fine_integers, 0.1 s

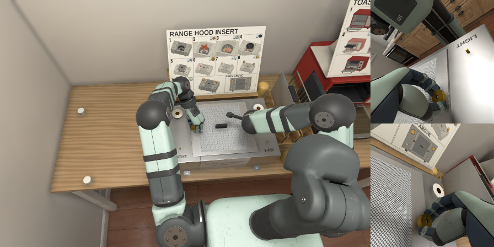R 465 -127 142, 0 0 -100, 74 -67 0, 16, tips 10 21 104, 20 51 105, 5 50 105, -8 37 47. L 462 118 144, -1 0 -100, 80 60 -1, 19, tips 13 -23 104, 20 -55 105, 5 -54 105, -9 -34 55. Base. Camera 23 198 975, 48 -5 -87, -8 -100 1
46467,-12702,14219,28686,12784,-17,1610,1039,2145,10387,1957,5077,10470,511,4953,10459,-827,3652,4717,46202,11755,14353,-14093,-27983,128,1862,1308,-2304,10410,1973,-5457,10534,539,-5393,10484,-868,-3367,5474,0,0,0

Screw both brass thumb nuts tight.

46549,-12626,14259,28731,12702,-6,145,2261,4745,9383,1747,3851,9973,484,3876,9927,-826,3661,4720,46207,11782,14391,-17152,-26196,119,271,1488,-4172,9849,1879,-4564,10236,441,-4632,10127,-867,-3364,5234,0,4,4
